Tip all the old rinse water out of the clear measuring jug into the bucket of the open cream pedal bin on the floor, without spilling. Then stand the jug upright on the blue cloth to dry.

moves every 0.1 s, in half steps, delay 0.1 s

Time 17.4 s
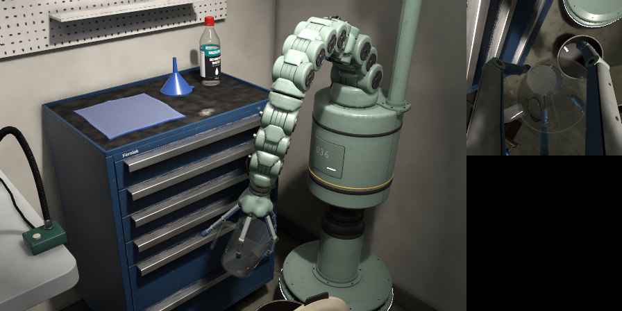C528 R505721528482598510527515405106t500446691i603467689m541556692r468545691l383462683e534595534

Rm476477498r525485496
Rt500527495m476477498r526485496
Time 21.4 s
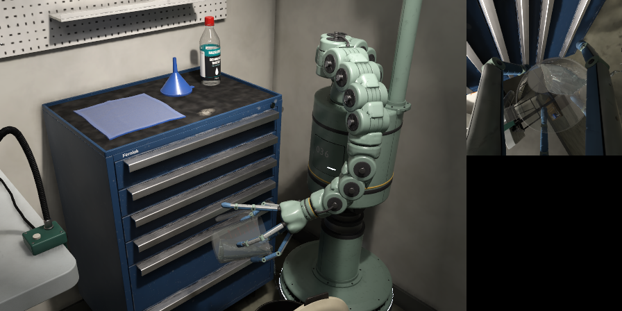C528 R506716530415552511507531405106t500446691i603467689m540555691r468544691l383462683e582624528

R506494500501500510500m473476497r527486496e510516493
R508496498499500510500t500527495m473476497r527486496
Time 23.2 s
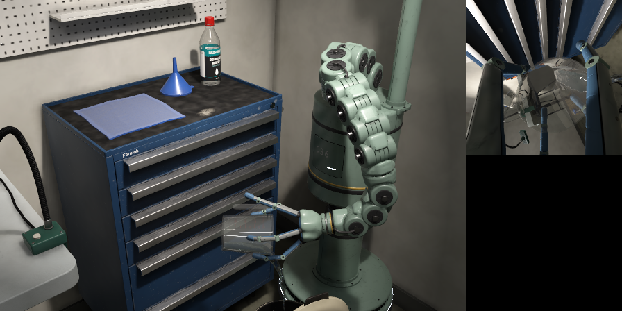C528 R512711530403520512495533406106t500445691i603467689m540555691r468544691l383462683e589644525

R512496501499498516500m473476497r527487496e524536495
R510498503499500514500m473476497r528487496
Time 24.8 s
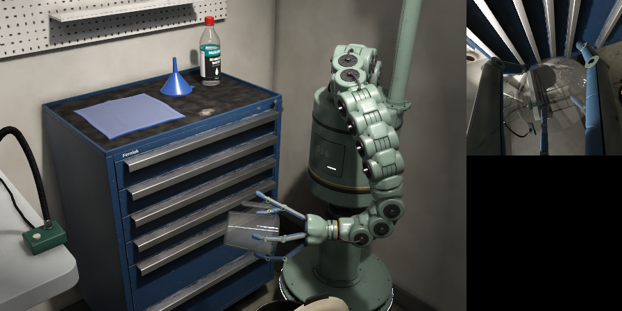C528 R515710530401507511492532406106t500445691i603467689m540555691r468544691l383462683e595653524

R504472502488518495500m473476497r528487496e507458474
R506456502484526493500m473476497r528488496
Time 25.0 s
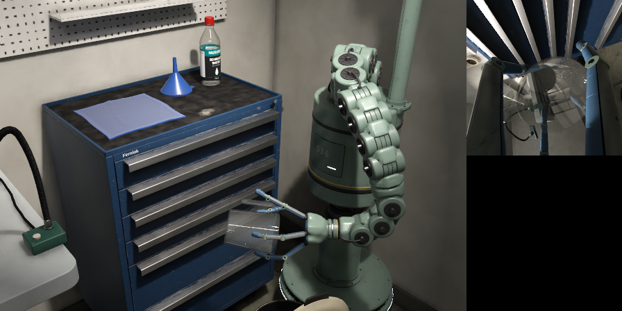C528 R515709531402509516488530405106t500445691i603467689m540555691r468544691l383462683e595652523

R510438505480536491500m473476497r527488496
R508424508475544489500m473476497r527488496
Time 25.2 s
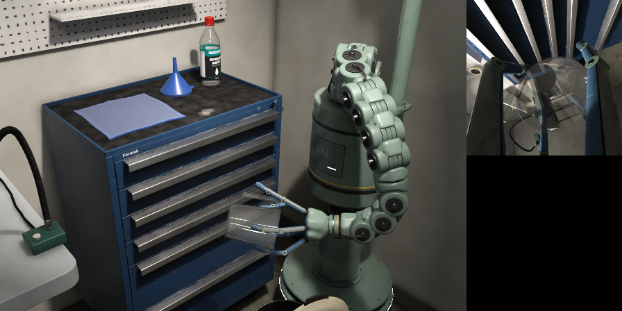C528 R516704532404513525478524405106t500445691i603467689m540555691r468544691l383462683e596645520

R510414509471548488500m473476497r528488496
R509410511471550486500m473476497r528488496
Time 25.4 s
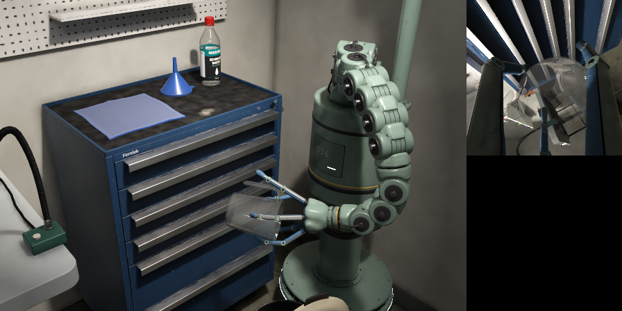C528 R517695534410520539464516408106t500445691i603467689m540555691r468544691l383462683e594633515

R505408512469550486500m473476497r528488496
R501404514469550486500m473476497r528488496
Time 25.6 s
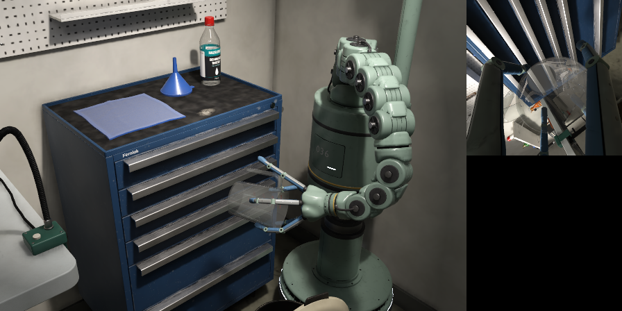C528 R519687535420530551448508415106t500445691i603467689m540555691r468544691l383462683e592619512

R497404518467550488500m473476497r527488496
R491404518467548488500m473476497r527488496
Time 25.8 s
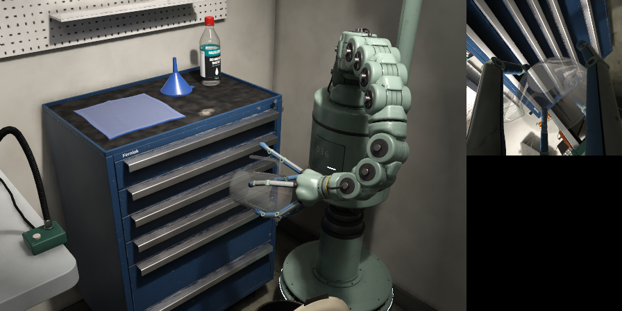C528 R519677538432541560434501425106t500445691i603467689m540555691r468544691l383462683e587603511

R483404517464546492500m473475497r527488496
R475404519464546494500m473475497r527488496
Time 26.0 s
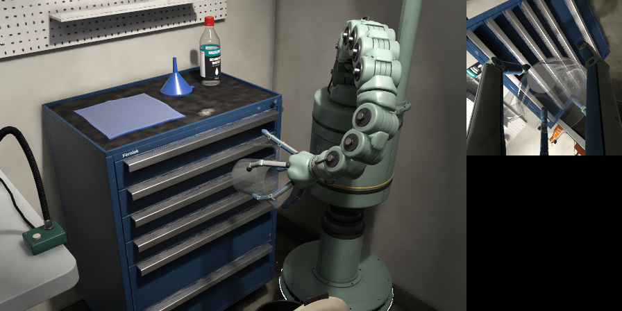C528 R519668540444552565422495437106t500445691i603467689m540555691r468544691l383462683e579588513

R465402522464548496500m473475497r527488496
R457402524464548500500m473475497r527488496
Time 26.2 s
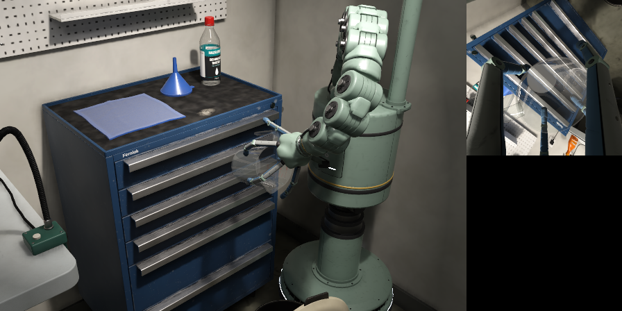C528 R517659542457562565413489452106t500445691i603467689m540555691r468544691l383462683e571574518

R448406529466546502500m473475497r527488496
R444408533466546506500m473475497r527488496
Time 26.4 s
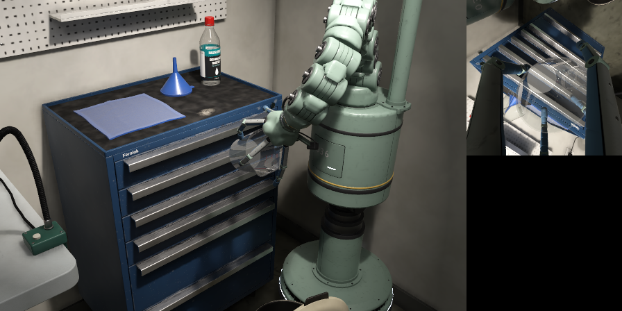C528 R513649544468571563406484470106t500445691i603467689m540555691r468544691l383462683e562562526

R436410539466546508500m473475496r527488496
R432414542467546510500m473475496r527488496
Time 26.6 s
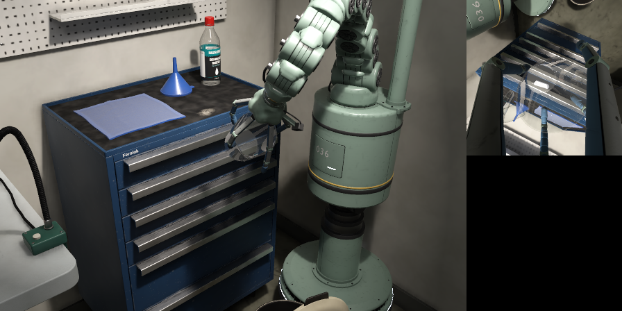C528 R508640548477579558403479489106t500445691i603467689m540555691r468544691l383462683e554552534

R425420546467546512500m473475497r527488496
R421428550469548512500m473476497r527488496
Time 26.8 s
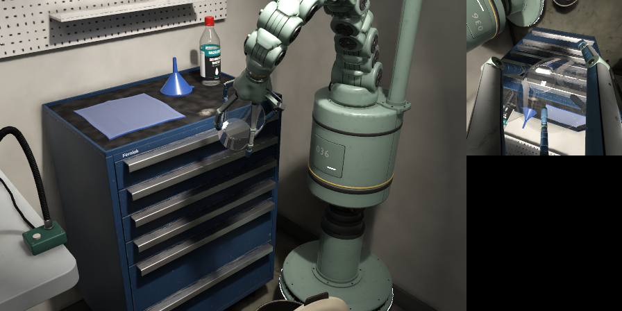C528 R501631552483585550403476509106t500445691i603467689m540555691r468544691l383462683e547544544

R417436556469548512500m473476497r527488496
R411442557471546514500m473476497r527488496
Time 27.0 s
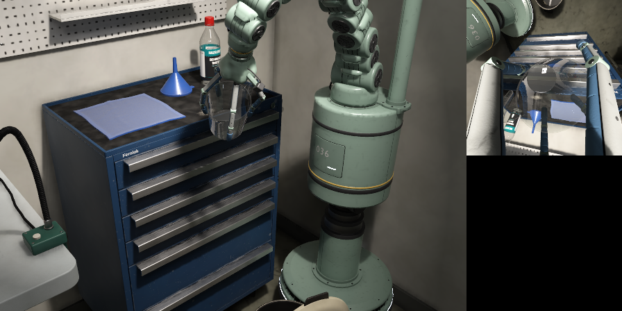C528 R493624557488590543408474529106t500445691i603467689m540555691r468544691l383462683e541539553

R408450565471546516500m473476497r527488496
R406460569473548517500m473476497r527488496
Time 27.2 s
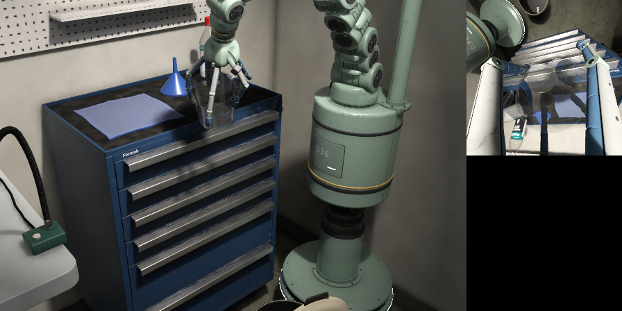C528 R483618563490593534416474547106t500445691i603467689m540555691r468544691l383462683e534536562

R404472575473548517500m473476497r527488496
R404482579475546517500m473476497r527488496e447524557
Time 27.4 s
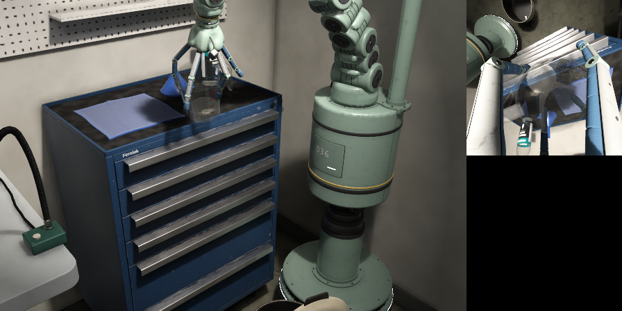C528 R473615570490596526427475564106t500445691i603467689m540555691r468544691l383462683e528535570

R403490585475546515500m473476496r527488496e441536553
R405498587475548515500m473476496r527488496e437534561
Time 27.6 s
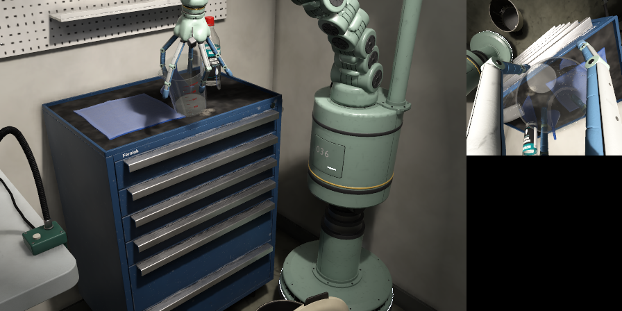C528 R463613578489598518440479578106t500445691i603467689m540555691r468544691l383462683e522538577

R405504585477544517500m473476497r527488496e438526569
R416508577479540515500m473476497r527488496e444524573
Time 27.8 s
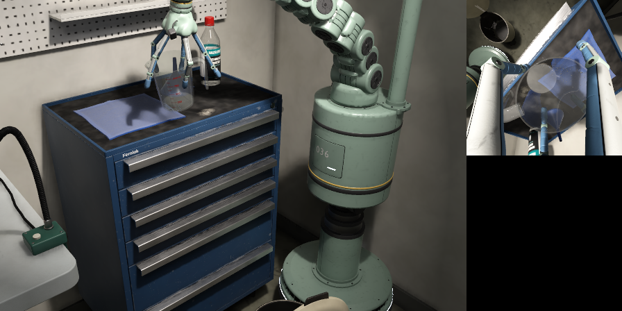C528 R453613588487599511456484589106t500445691i603467689m540555691r468544691l383462683e515542583

R426508564481534513500m473476497r527488496e452526567
R435508560483530513500m473475497r527488496e461522562
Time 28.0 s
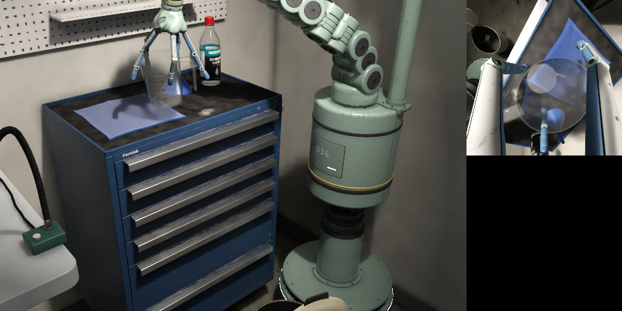C528 R444614595484598506470489595106t500445691i603467689m540555691r468544691l383462683e509545590

R447508551485526511500m473475497r527488496e471518556
R453510546485524509500m473475497r527488496e479512557
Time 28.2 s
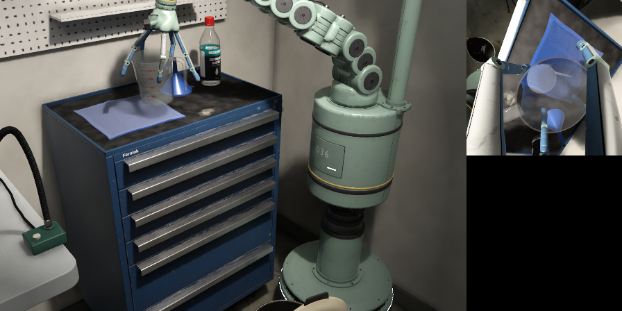C528 R438615601480598503480493598106t500445691i603467689m540555691r468544691l383462683e504549596

R464520536488518507500m473475497r527488496e487508545
R475534525492512506500m473475497r527488496
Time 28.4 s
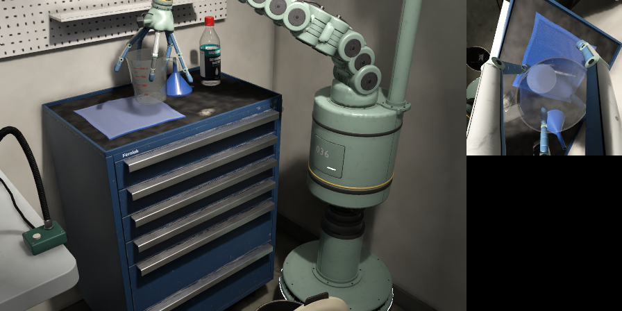C528 R433616605477597500489498599106t500445691i603467689m540555691r468544691l383462683e501551602

R485540513496508504500m473475497r527488496
R494536508m474475497r527488496
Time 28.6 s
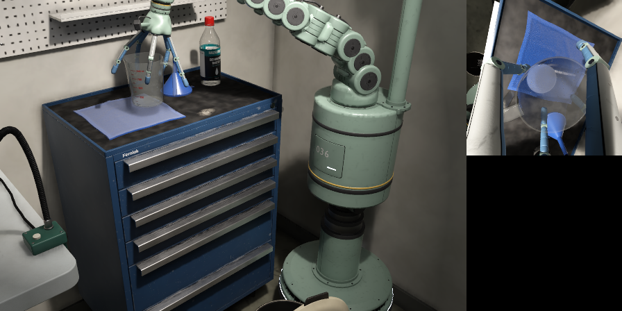C528 R431621608476597498493500600106t500445691i603467689m540555691r468544691l383462683e500552606

R498532500m474475497r527488496
R498526500m474475497r527488496
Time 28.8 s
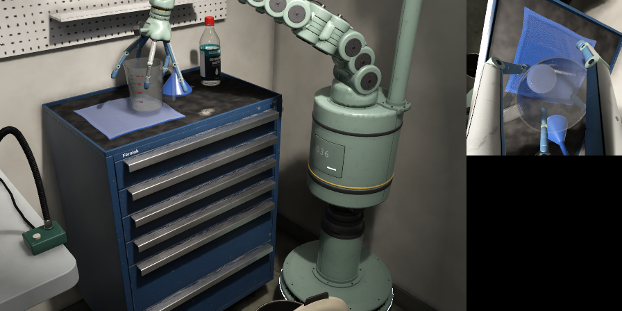C528 R430625608476597498494501600106t500445691i603467689m540555691r468544691l383462683e500553607

R502522502500500502500m474475497r527488496
R502514500m474475497r527488496
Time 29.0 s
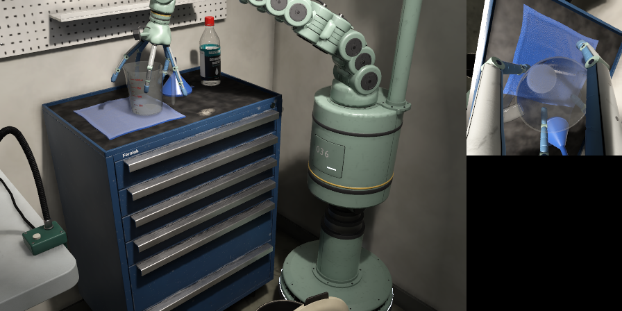C528 R430628608476597498494501600106t500445691i603467689m540555691r468544691l383462683e501553607

Rm474475497r527488496
Rm474475497r527488496
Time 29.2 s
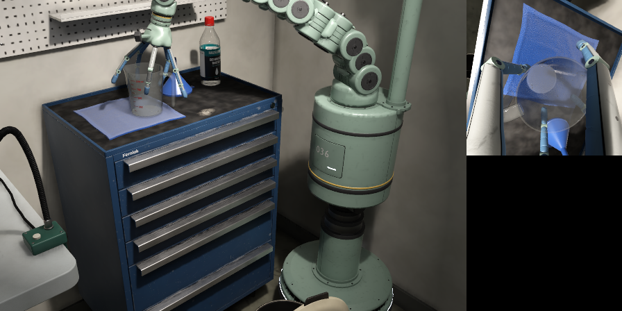C528 R430628608474597498494501600106t500445691i603467689m540555691r468544691l383462683e502552608

Rm474475497r527488496
Rm474475497r527488496
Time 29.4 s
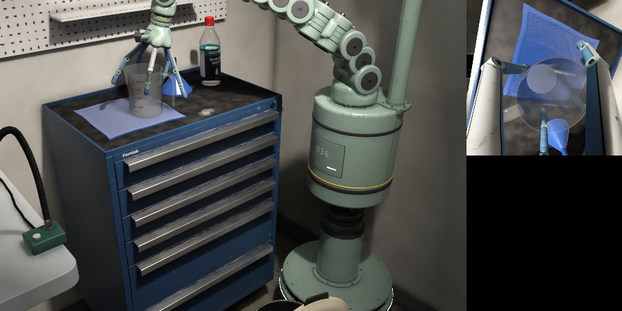C528 R430628608474597498494501600106t500445691i603467689m540555691r468544691l383462683e502552608

Rm474475497r527488496
Rm474475497r527488496
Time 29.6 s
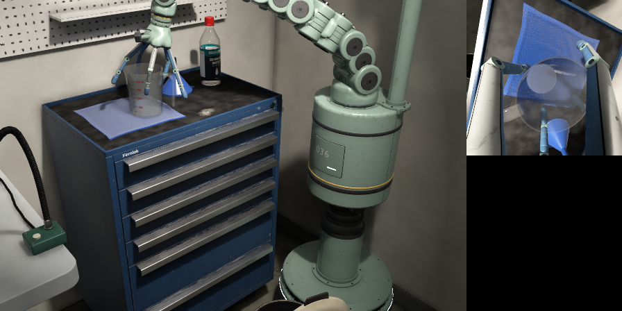C528 R430629608474597498494501600106t500445691i603467689m540555691r468544691l383462683e502552608

R500502500t500525496m477477498r519485497
Rt500511499m489490500r510495499l499500499
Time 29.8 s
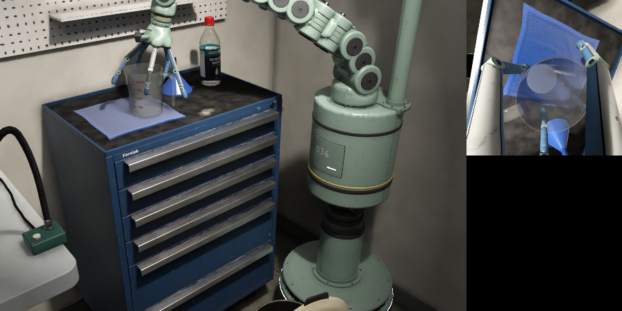C528 R430629608474597498494501600106t500445691i603467689m540555691r468544691l383462683e502552608

Rt500499500m500501500r500501500l499500500
Rt500499500l499500500
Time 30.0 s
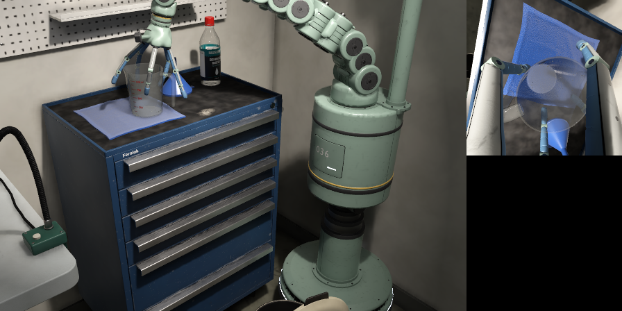C528 R430629608474597498494501600107t500444691i603467689m540555691r468545691l385463684e502552608

Rt500498500m501501500r499501500
Rt500498500m501501500r499501500
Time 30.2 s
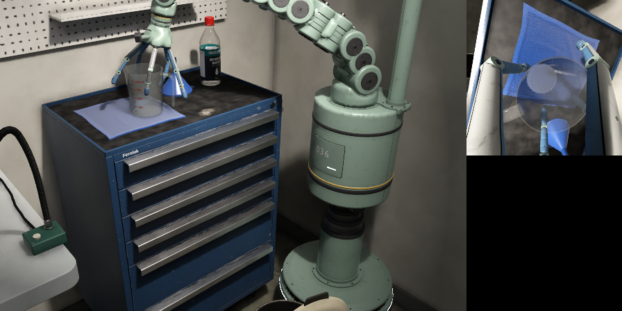C528 R430629608474597498494501600110t500443691i603467689m541557691r467546691l383462683e502552608

Rt500497500m502502500r498503500
Rt500489500i517494491m505507500r493510500l491497493
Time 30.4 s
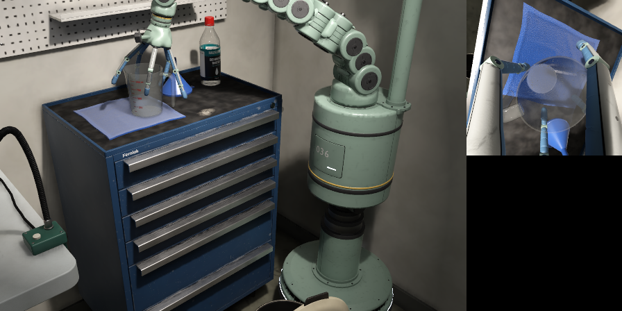C528 R430629608475597498494501600112t500441691i603467689m542558691r466546691l384462684e502552608

Rt500484500i520494489m507510500r490514500l488496491
Rt500485500i519494488m507510500r491513500l482494486
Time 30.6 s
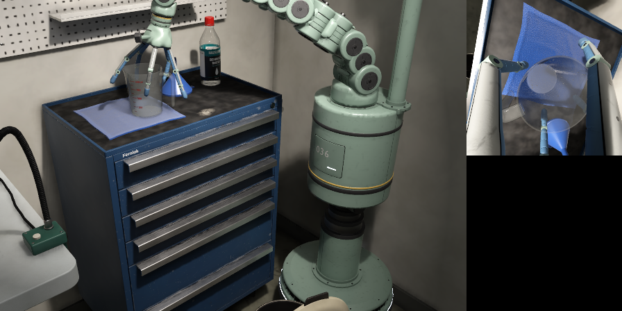C528 R430629608475597498494501600126t500434691i613463685m545562691r462553691l382462682e502552608

Ri518494486m503505500l484495487
Ri515495488m500500501l492497493
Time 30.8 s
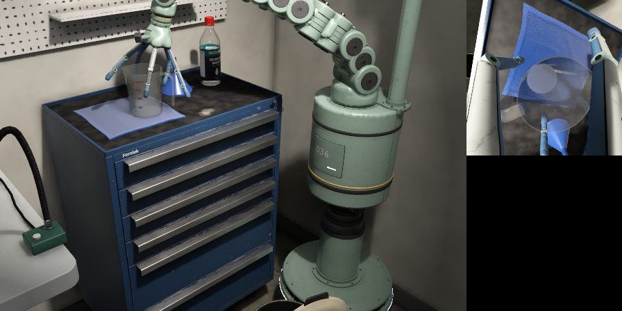C528 R430629608475597498494501600145t500424691i624460677m550568691r456561691l371458674e502552608

Ri511496491m498498500l494498494
Rm498497500
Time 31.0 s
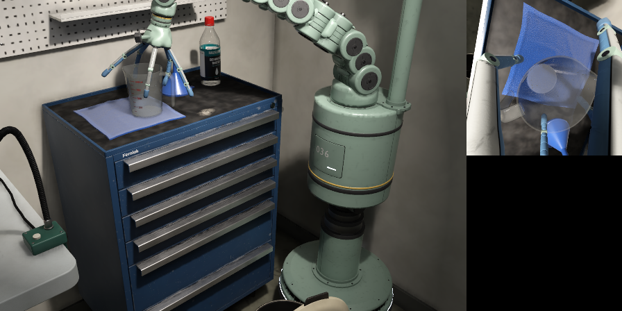C528 R430629608475597498494501600146t500423691i635456668m550568692r455562691l367457670e502552608

Rt500498500r498502500
R500496500t500492500m503504500r495507500l498499498
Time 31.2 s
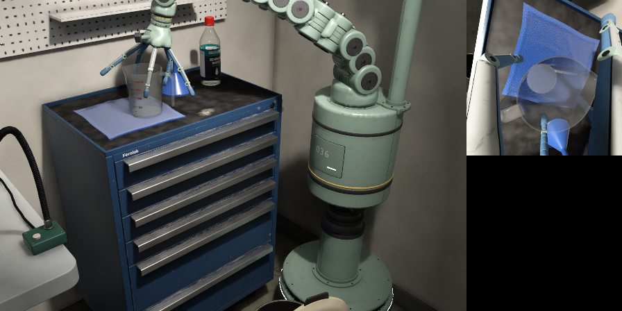C528 R430629608475597498494501600145t500422691i638455666m548566691r455562691l363455666e502552608

R500488500t500487500m507509500r492511500
R500472500m505507500
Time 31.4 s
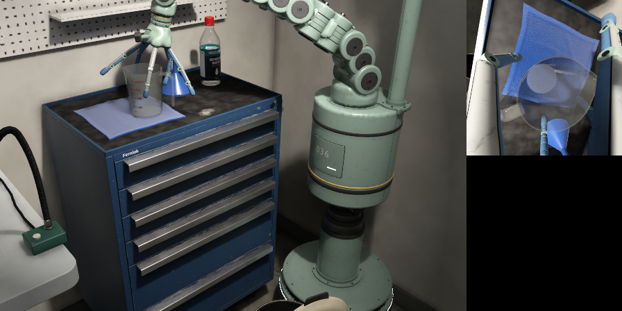C528 R430628608474597498494501600155t500417691i638455666m550569692r451567692l362455666e502552608

R502458500r497504500
R506440500
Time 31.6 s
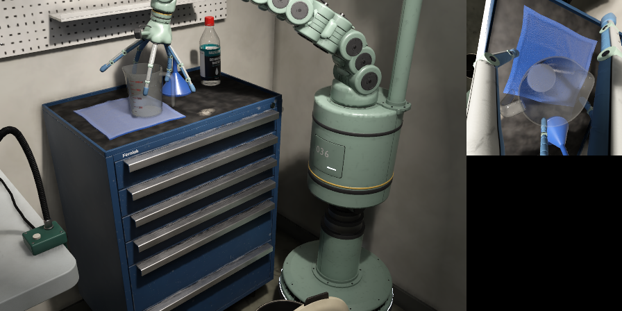C528 R430625608475597498494501600169t500409691i638455666m554574691r447573691l362455665e502552607

R518428501e504476502
R534420504e525452511
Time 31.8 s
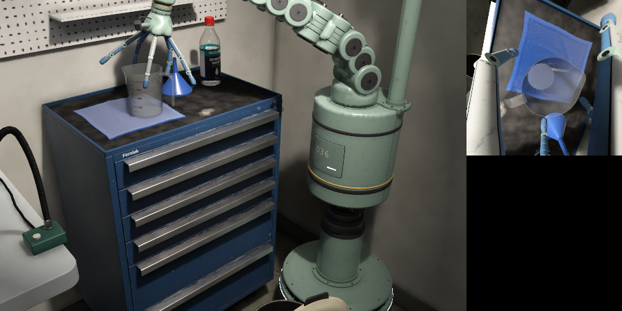C528 R431618608474597498494501600170t500409691i638455666m554574691r447574691l362455665e502551607

R556420505e547430515
R562426503
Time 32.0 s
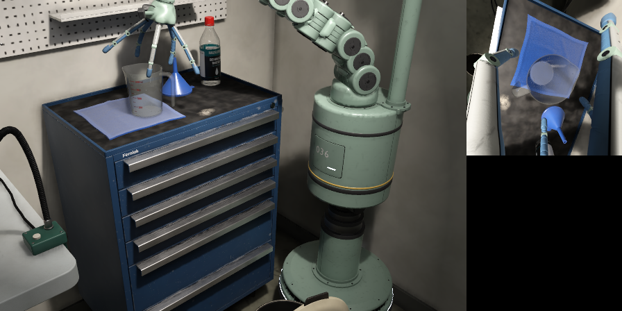C528 R435610609474597498494500600170t500409691i638455666m554574691r447574691l362455665e504545608

R558434503
R542452504
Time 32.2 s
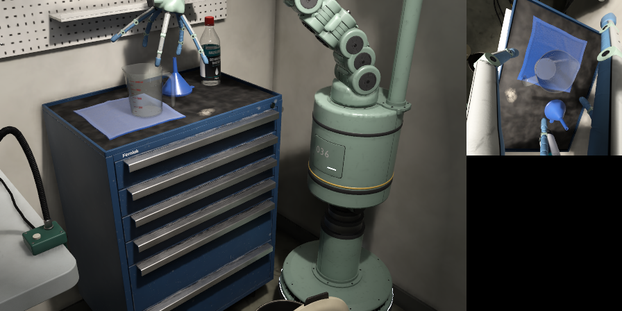C528 R442602609474596498494500600170t500409691i638455666m554574691r447574691l362455665e511537609

R530472502
R514486501
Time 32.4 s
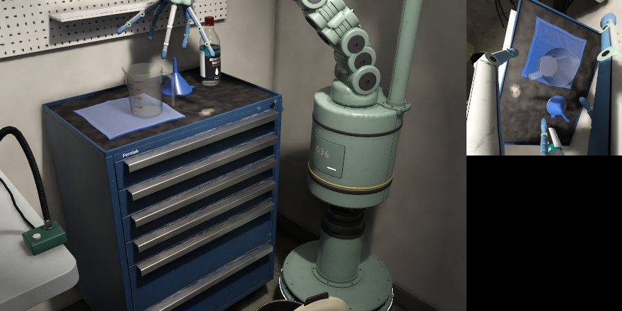C528 R446598609474597498494500600170t500409691i638455666m554574691r447574691l362455665e516532610

R504494500
R500500500500500498500
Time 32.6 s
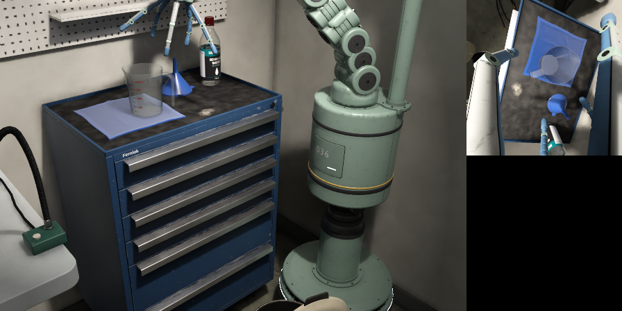C528 R448596609474597498494501600170t500409691i638455666m554574691r447574691l362455665e518531610

hold
hold
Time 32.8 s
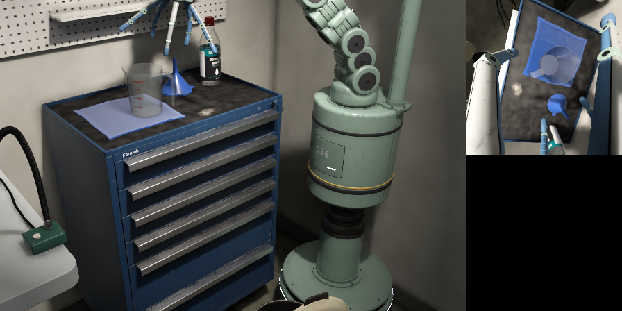C528 R447596609475597498494501600170t500409691i638455666m554574691r447574691l362455665e517531610

hold
R500500500
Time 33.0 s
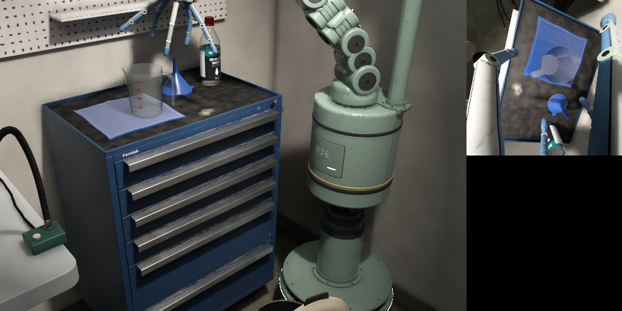C528 R447596609475597498494501600170t500409691i638455666m554574691r447574691l362455665e517531610

hold
hold
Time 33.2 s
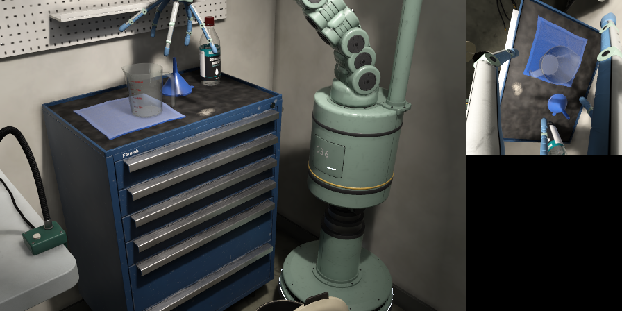C528 R447596609475597498494501600170t500409691i638455666m554574691r447574691l362455665e517531610

hold
hold
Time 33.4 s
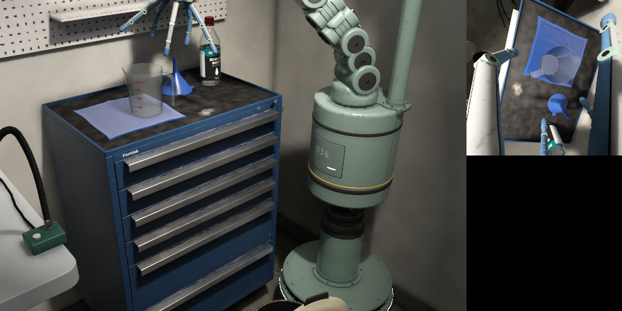C528 R447596609475597498494501600170t500409691i638455666m554574691r447574691l362455665e517531610

hold
hold
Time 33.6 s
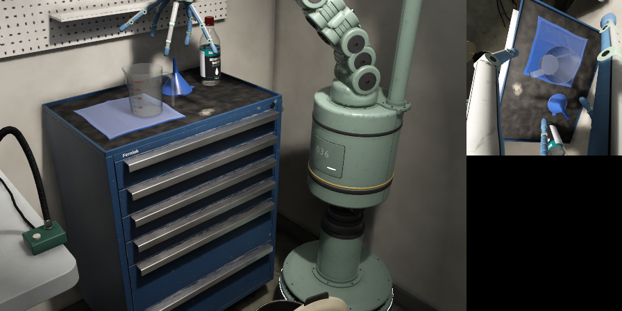C528 R447596609475597498494501600170t500409691i638455666m554574691r447574691l362455665e517531610

hold
hold
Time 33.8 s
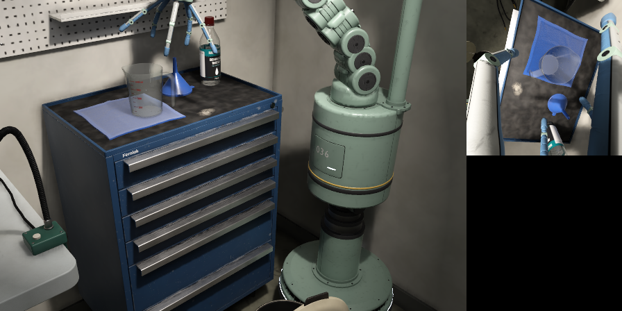C528 R447596609475597498494501600170t500409691i638455666m554574691r447574691l362455665e517531610

hold
hold
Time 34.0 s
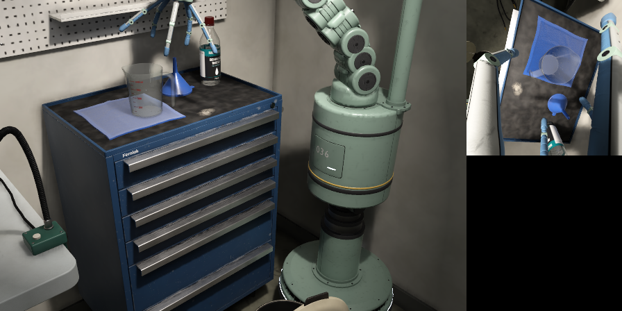C528 R447596609475597498494501600170t500409691i638455666m554574691r447574691l362455665e517531610

done
